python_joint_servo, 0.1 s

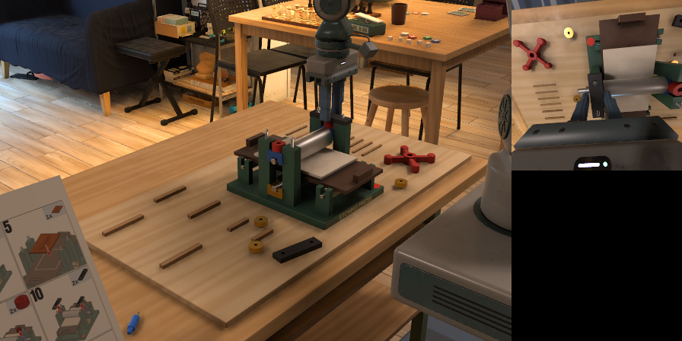R joints 56 36 58 114 -39 52 23, 501 -83 162, 0 0 -100, 0 100 0, 28. Torso joints 543. Base. Camera -227 935 615, 61 -67 -42, -74 -67 -2
arm.servo_j([0.971, 0.625, 1.018, 1.990, -0.677, 0.916, 0.404])
arm.gripper.move(0.028)
torso.move(0.543)
base.move(0.000, 0.000, 0.000)

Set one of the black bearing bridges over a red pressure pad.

arm.gripper.move(0.038)
